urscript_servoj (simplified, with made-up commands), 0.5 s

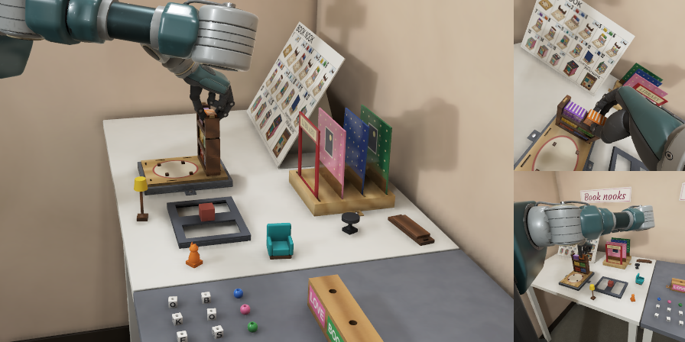R joints 81 57 -101 132 32 -80 113, 483 -129 959, 11 17 -98, 91 -41 3, 17, tips 15 31 124, 24 63 125, 6 62 125, -10 43 56, -22 42 51. Torso joints 746. Base. Camera -440 -1279 1462, 62 67 -40, 74 -68 1
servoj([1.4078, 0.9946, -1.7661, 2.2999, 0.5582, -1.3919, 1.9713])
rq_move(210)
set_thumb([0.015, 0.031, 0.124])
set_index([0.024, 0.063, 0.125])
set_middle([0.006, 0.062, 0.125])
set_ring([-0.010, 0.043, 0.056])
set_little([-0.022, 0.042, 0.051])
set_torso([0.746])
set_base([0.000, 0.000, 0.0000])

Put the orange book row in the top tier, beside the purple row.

servoj([1.3720, 0.9866, -1.7792, 2.2835, 0.5138, -1.3769, 1.9872])
rq_move(249)
set_thumb([0.016, 0.047, 0.119])
set_index([0.023, 0.056, 0.123])
set_middle([0.005, 0.053, 0.122])
set_little([-0.022, 0.042, 0.050])
set_base([0.000, 0.000, -0.0002])
